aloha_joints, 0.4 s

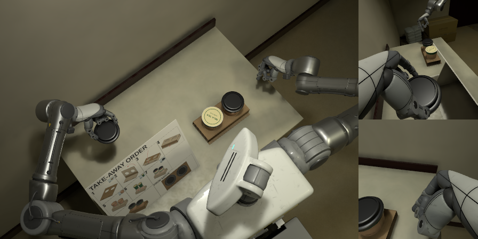R joints -10 82 -35 114 46 -8 60, 456 -440 164, 4 51 -86, 100 -7 0, 0, tips 23 48 87, 19 51 134, 6 47 80, -10 43 72. L joints 49 56 -43 99 112 -81 -27, 552 212 311, -43 -6 -90, -18 98 3, 49, tips 12 -8 134, 16 -97 136, 7 -49 68, -11 -47 60. Torso joints 932. Base. Camera -34 228 1785, 30 -17 -94, -54 -84 -2
[0.848, 0.981, -0.742, 1.720, 1.957, -1.408, -0.467, 0.47, 0.012, -0.008, 0.134, 0.016, -0.097, 0.136, 0.007, -0.049, 0.068, -0.011, -0.047, 0.060, -0.170, 1.426, -0.613, 1.983, 0.810, -0.142, 1.039, 0.00, 0.023, 0.048, 0.087, 0.019, 0.051, 0.134, 0.006, 0.047, 0.080, -0.010, 0.043, 0.072, 0.932, 0.000, 0.000, 0.000]

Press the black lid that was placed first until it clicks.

[0.848, 0.975, -0.776, 1.961, 1.810, -1.193, -0.077, 0.32, 0.012, -0.018, 0.134, 0.016, -0.088, 0.136, 0.007, -0.048, 0.068, -0.011, -0.047, 0.060, -0.174, 1.422, -0.606, 1.986, 0.803, -0.150, 1.040, 0.00, 0.023, 0.048, 0.087, 0.018, 0.051, 0.135, 0.006, 0.047, 0.080, -0.010, 0.043, 0.072, 0.931, 0.000, 0.000, 0.000]
